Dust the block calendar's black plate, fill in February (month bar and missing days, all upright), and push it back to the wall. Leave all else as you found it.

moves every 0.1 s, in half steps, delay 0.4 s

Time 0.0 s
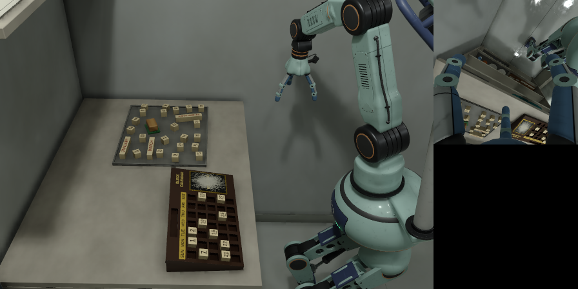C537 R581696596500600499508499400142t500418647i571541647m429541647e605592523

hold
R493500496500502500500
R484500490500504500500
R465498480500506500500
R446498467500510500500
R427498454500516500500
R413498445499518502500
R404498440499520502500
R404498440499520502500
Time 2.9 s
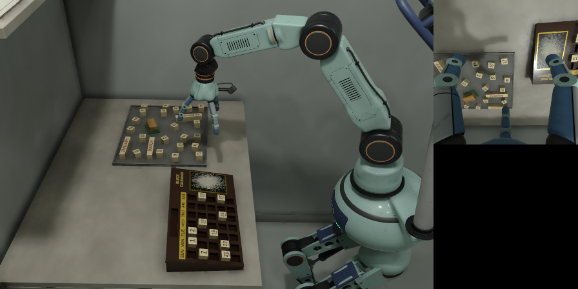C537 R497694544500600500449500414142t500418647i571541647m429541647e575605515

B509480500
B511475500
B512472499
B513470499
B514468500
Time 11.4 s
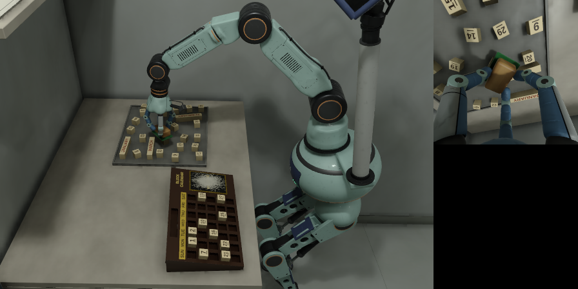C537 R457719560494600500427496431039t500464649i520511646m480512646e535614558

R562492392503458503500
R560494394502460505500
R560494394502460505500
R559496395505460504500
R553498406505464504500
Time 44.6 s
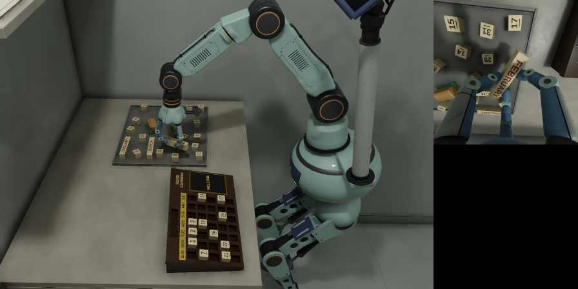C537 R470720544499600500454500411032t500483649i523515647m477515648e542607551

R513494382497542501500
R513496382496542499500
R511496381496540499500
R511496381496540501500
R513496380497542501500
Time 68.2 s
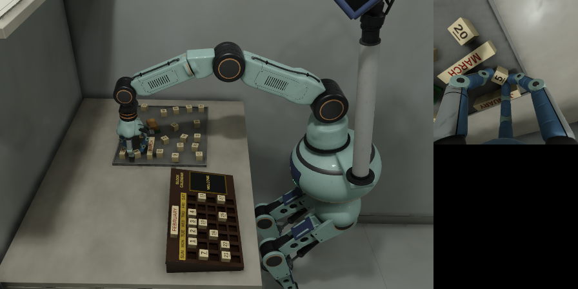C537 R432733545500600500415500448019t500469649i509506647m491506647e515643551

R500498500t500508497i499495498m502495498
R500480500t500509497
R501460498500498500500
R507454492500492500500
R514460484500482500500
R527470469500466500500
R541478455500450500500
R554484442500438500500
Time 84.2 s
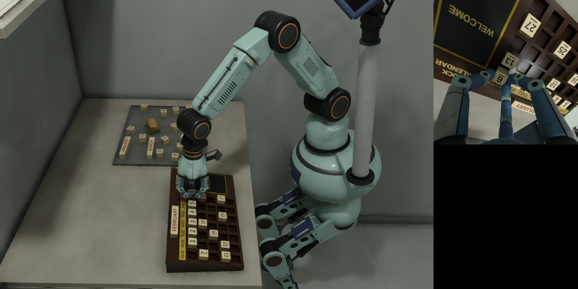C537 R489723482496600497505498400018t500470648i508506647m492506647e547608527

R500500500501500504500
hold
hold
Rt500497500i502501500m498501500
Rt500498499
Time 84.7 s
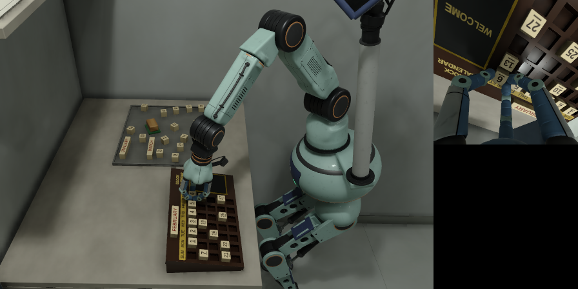C537 R490724481483599503504503400018t500470648i508506647m492506647e550607526

Rt500498499
Rt500497499i502501500m498501500
Rt500496500i502501500m498501500
Rt500494500i503501500m498501500
Rt500494501m498501501
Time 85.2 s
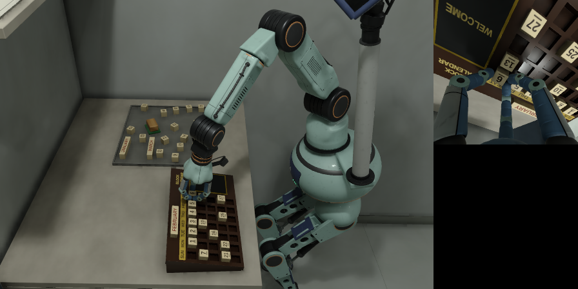C537 R490724481483599503504504400021t500468648i509507646m491507646e550607526

Ri503502501m497502501
hold
Rt500499500i500502501m498502501
Ri498501501
Ri497501500m501502501
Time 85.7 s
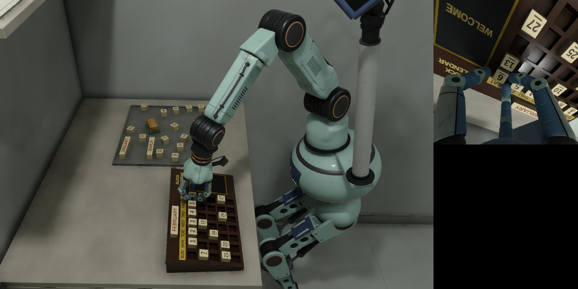C537 R490724482483599503504504400029t500461648i512507646m489507646e550607526

R501500498i496502500m503501500
R503488499m504501500
R504474501m504501499
R500470513500504500500i503499500m499499500
R495474526498508499500t500501499m497499500
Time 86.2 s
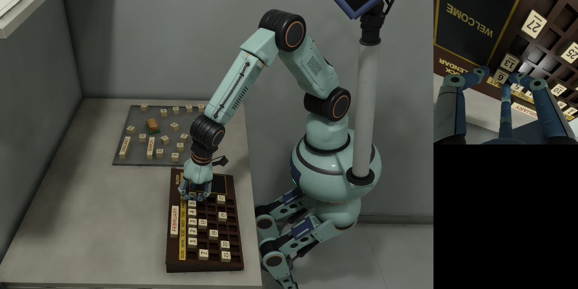C537 R490724482483599503504504400030t500459648i511508647m487508647e550607526

R487484551496514499500t500502499
R477492573497520497500t500502499i502500500m498500500
R470498593497526497500t500502499
R466502607495532496500
R464504612494534498500i501500500
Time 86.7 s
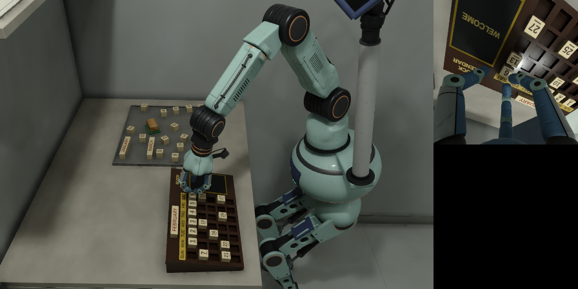C537 R490718485483599503500503400029t500460648i511508647m489508647e553604529

R462504612496532499500
R464504612497534497500
R464504610497534497500
R464504612497532497500
R464504612497532497500
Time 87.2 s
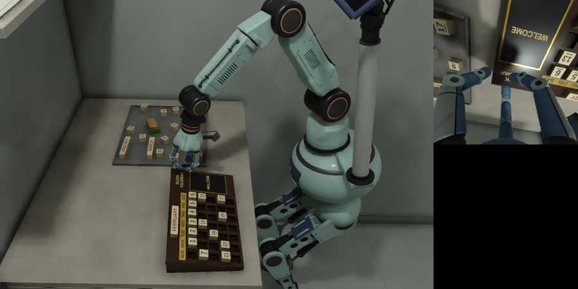C537 R480718516487599502469498405030t500462646i513508647m487508647e551602541

R464506610497534497500
R463506610497532497500
R462508612499532497500
R464508610499532496500
R464508610499532496500
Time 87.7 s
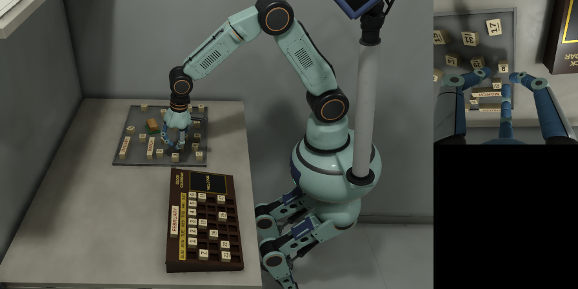C537 R471719544491600501443496418030t500462646i513508647m487508647e547604550

R464508610499534497500
R464508610499534497500
R464508610499532497500
R464510612499532497500
R464510610501532498500
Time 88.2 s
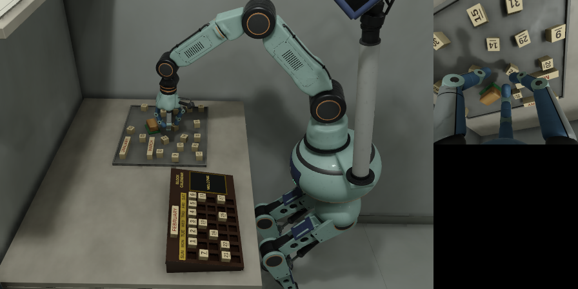C537 R461721575496600501421497439030t500462646i513508647m487508647e538611561

R469508597501530498500
R473508580501524498500
R481508555501516498500
R488506534501510498500
R495502515
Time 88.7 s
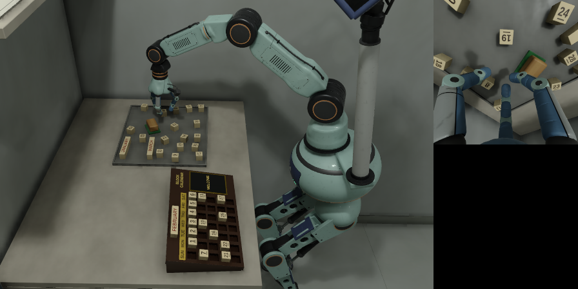C537 R452724605499600500406499467030t500462646i513508647m487508647e528625576

R499502504
hold
hold
R501512498
R503524499
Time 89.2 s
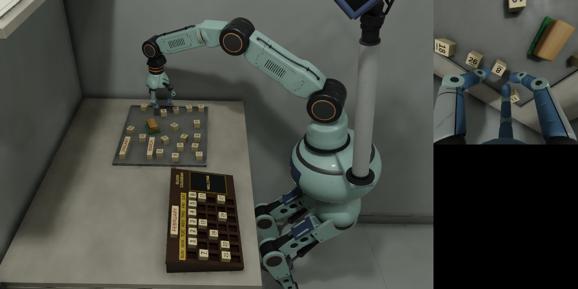C537 R448725616501600500403501478030t500462646i513508647m487508647e524636584

R500528500
R500524500
R500520500
R500514500
R500508500
hold
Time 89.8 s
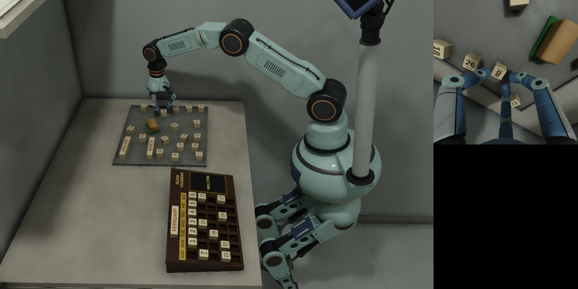C537 R448730616501600500403501477030t500462646i513508647m487508647e523637584

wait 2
Rt500502501i498499500m502498500
hold
Rt500502501
Rt500503501i498499500m502499500
Rt500503501i498499500m502499500
Rt500504500i498499500m502499500
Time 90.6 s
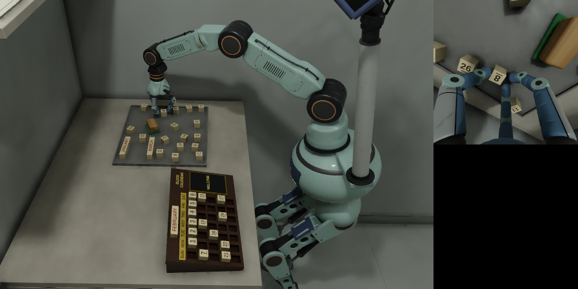C537 R448733616501600500403501477029t500463647i513508647m488508647e522638584

Rt500505500i498498500
Rt500506500
Rt500506499m502498499
Rt500508498i497497499m503497498
Rt500508498i497496498m503496498
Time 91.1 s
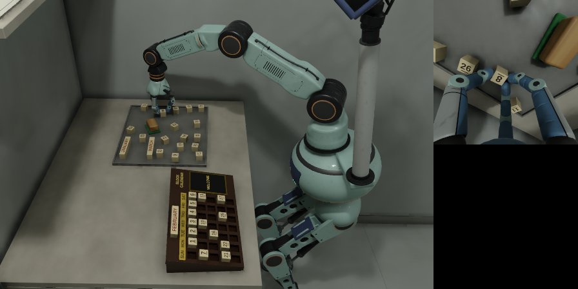C537 R448733616501600500403501477022t500467648i510506647m490506647e522638584

Rt500509498i497495498m503495498
R500496500t500509497m502494498
R500478500i498494498
R501460498
R505456487499498502500
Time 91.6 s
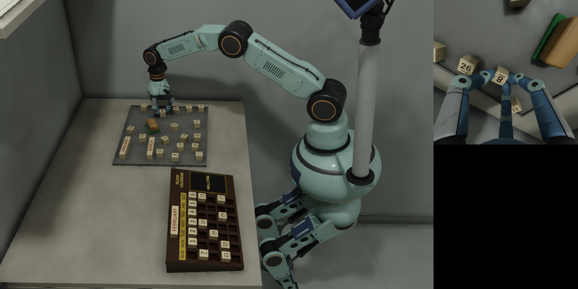C537 R448733616501600500403501477019t500470648i509506647m491506647e522638584

R508460471499494502500
R516468448500488500500
R521478425500484500500
R527484403498478499500
R532488388498476499500
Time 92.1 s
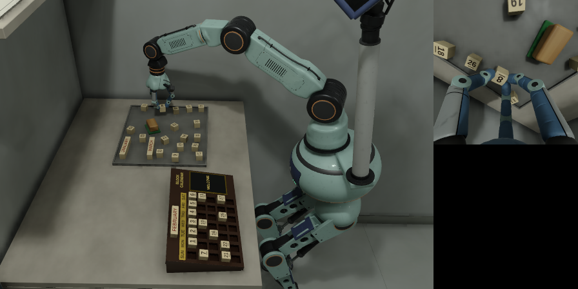C537 R449725614500600500403500476018t500470648i509506647m491506647e524634583

R534490383498474499500
R536490383498474499500
R536490383498474499500
R534490383497474501500
R533492384497474501500
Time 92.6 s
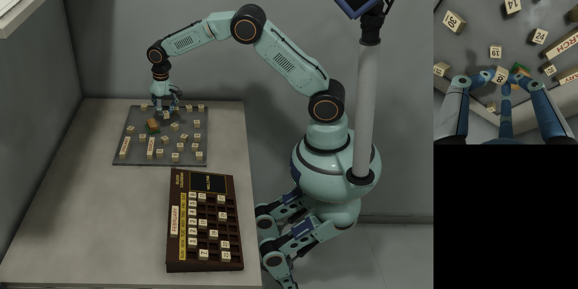C537 R456720589499600499409499459018t500470648i509506647m491506647e531620571

R534494383498474499500
R533494384498474499500
R534494383497474501500
R534496383497474501500
R533498384498474499500
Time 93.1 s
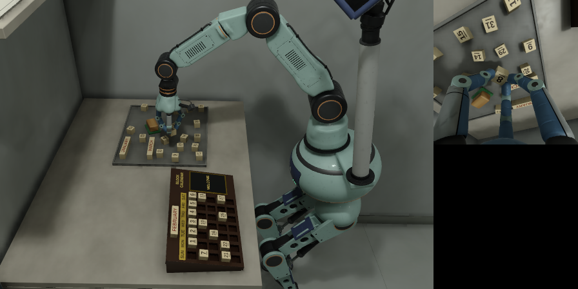C537 R465717557499600498422498437018t500470648i509506647m491506647e540609557

R533498384497474501500
R534498383497474501500
R536498383497474501500
R534500383497474501500
R533502384497474501500
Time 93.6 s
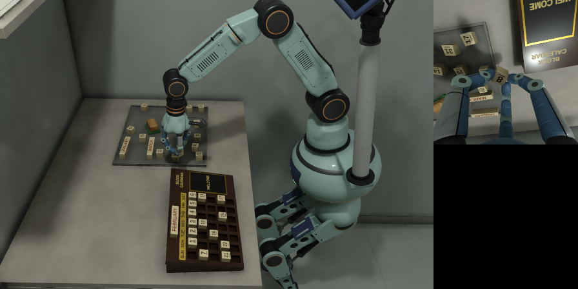C537 R475716525498600497441497420018t500470648i509506647m491506647e546605546

R534502383497474501500
R534502383497474501500
R534504383497474501500
R533504384497474501500
R536504383497474501500
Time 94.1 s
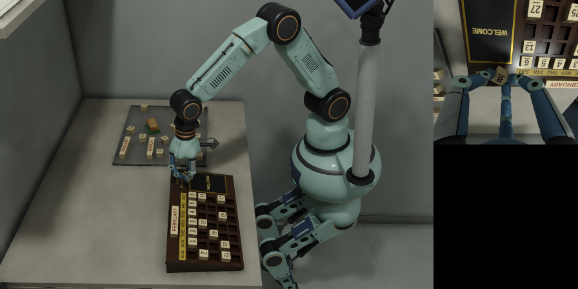C537 R484716492497600496463495407018t500470648i509506647m491506647e548605535

R536506383497474501500
R532506386497474501500
R529506398497478501500
R525506415497482501500
R517508443499486502500
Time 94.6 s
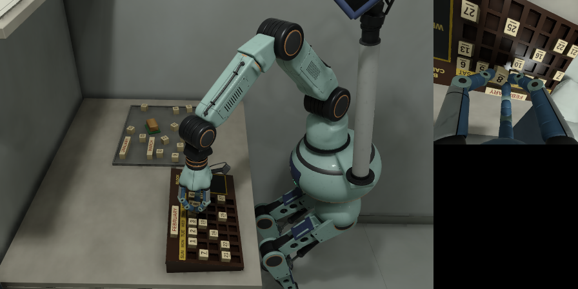C537 R494717460497600494487494401018t500470648i509506647m491506647e549611520

R510508463499492502500
R504506482
R501502496498498499500
hold
hold
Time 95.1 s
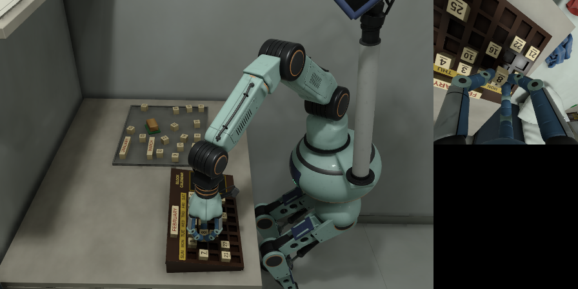C537 R501719437497600493505494400018t500470648i509506647m491506647e549620506

R499510502500502500500
R499518504
R499518504
R497514501
R497512501
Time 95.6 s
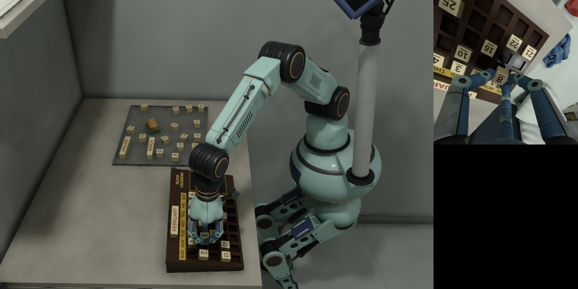C537 R501719435497600493506493400018t500470648i509506647m491506647e549621505

R497508501
R497504503
R495502502501500503500
R497504501506502508500
R503506499509502516500
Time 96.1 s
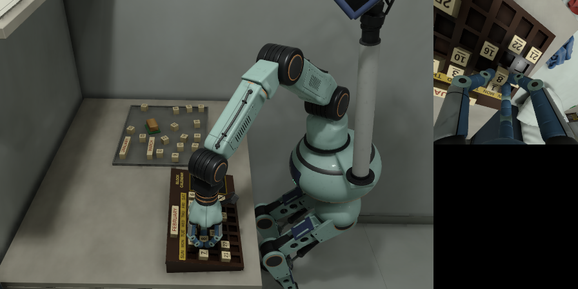C537 R501723436497600493505493400018t500470648i509506647m491506647e548622504

R506508496509502518500
R508508496507500517500
R505506498502500511500
hold
hold
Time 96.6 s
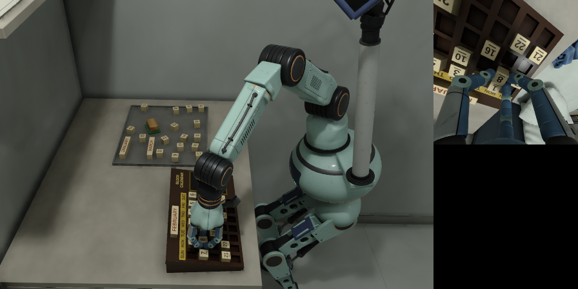C537 R500725436489599497505498400018t500471648i509506647m492506647e549622503

hold
Rt500497499i502501500m498501500
Rt500498499
Rt500498499
Rt500497499i502501500m498501500
Rt500496500i502501500m498501500
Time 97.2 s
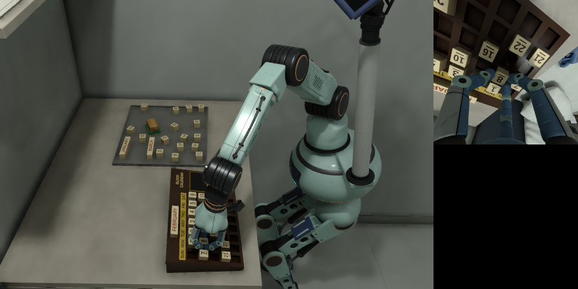C537 R501726436483598499504500400018t500470648i509506647m492506647e551621502

Rt500494500i502501500m498501500
Rt500494501i503502501
R500500500m498502501
Ri503503501
Ri502503502
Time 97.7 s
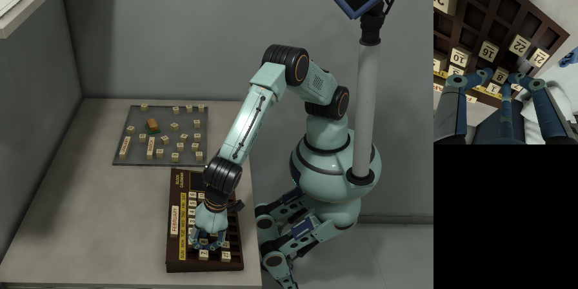C537 R501726436483598499504500400024t500465647i511507647m489507647e551621502

Ri501503501m500501501
Ri500503501
R500498500i499503501m502501500
R503484499
R504470501i498502500m502500499
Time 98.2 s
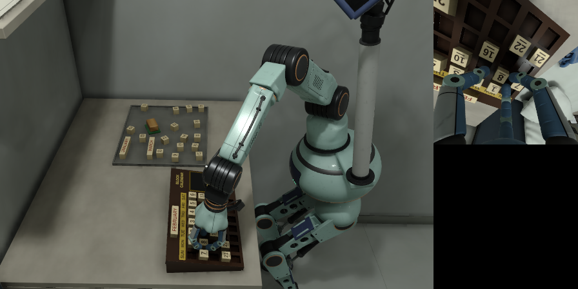C537 R501725436483598499504500400031t500460648i513508647m488508647e551621502

R500464513i499499499m500499499
R495468528501500498500t500501499i501498499m499499499
R486478552501502496500t500502499i502498500m498499500
R479490575501502496500i502499499
R470496595499500496500m498500500
